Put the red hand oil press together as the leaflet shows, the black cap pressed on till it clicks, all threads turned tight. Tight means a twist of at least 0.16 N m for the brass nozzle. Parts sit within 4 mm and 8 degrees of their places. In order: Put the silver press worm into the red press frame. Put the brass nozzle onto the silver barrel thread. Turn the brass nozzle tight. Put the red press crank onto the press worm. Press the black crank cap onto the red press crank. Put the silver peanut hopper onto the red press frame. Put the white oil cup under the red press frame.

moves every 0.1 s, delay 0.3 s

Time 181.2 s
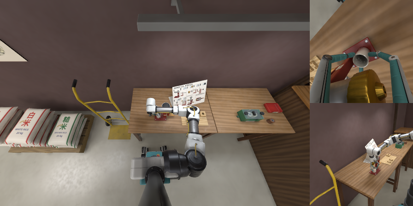C561 R517776365527596500454513588047t500471699i526516699m473515699e582691333

Ri488491497
hold
hold
Rt500505499i494495499m506496499
Rt500501500i499500500m500500501
Rt500499500i501501500m499500500
Rt500498500i501501500m499501500
Rt500498500i502501500m499501500
Rt500497500i502501500m498501500
Rt500492500i507503500m493504500
Rt500487500i510505500m489506500
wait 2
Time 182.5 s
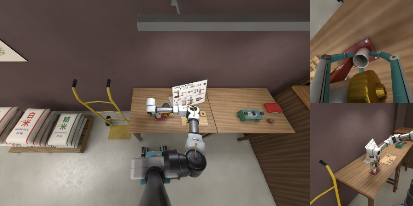C561 R517776365527596500453513587054t500467699i529517700m471517700e582692333

Rm499501500
hold
hold
hold
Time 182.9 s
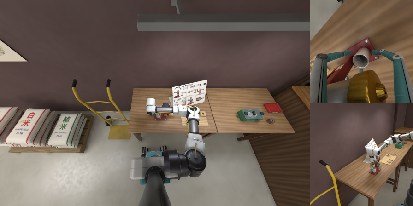C561 R517776365527596500453513587077t500455699i539522700m461523699e582692333

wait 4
R499495499
R499489499
R495485499
R487484499
R476487500
R465491500
R455494499e461499509
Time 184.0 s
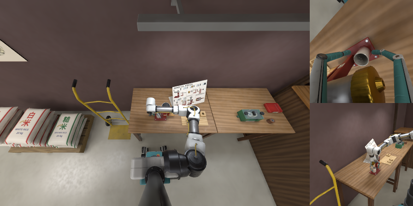C561 R516773365527596500453513587077t500455699i539522700m461523699e582691334

R445496499e452500508
R440489499e447493509
R439477499e446478512
R446465499e454469512
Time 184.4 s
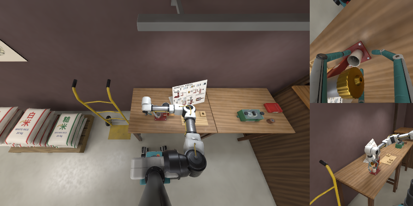C561 R505770365527596499454514587077t500455699i539522700m461523699e574690336

R457459499e464460512
R470462499e475463509
R480470499e484471506
R488480499
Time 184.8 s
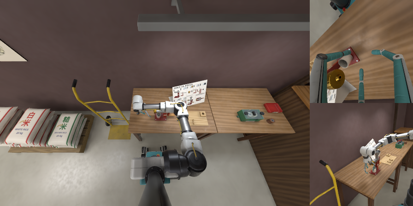C561 R487763365527596500454514587077t500455699i539522700m461523699e557685339

hold
hold
hold
hold
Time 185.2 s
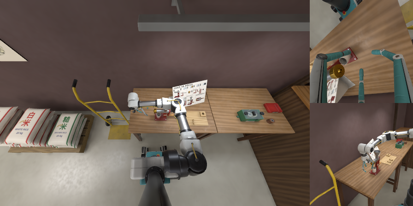C561 R480754365527596500453513587077t500455699i539522700m461523699e550675342

R499499499
hold
hold
hold
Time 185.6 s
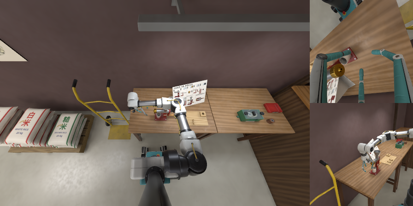C561 R480753365527596500453513588077t500455699i539522700m461523699e549674342

hold
hold
hold
hold
